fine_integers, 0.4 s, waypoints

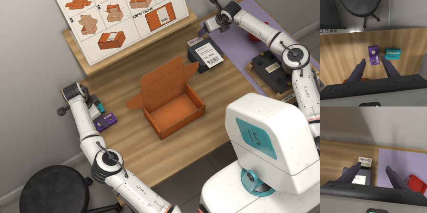R 750 -323 112, 47 -2 -88, -5 -100 0, 96. L 642 283 76, 1 -17 -99, 100 8 0, 62. Base. Camera -50 313 1341, 43 -18 -89, -51 -86 -7
75013,-32344,11163,30358,-715,7591,9649,64179,28328,7561,20372,22142,-1763,6179,0,0,0

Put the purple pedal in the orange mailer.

75039,-32332,11121,30360,-714,7578,9649,61902,28407,7567,20369,22152,-1786,6178,2197,0,0
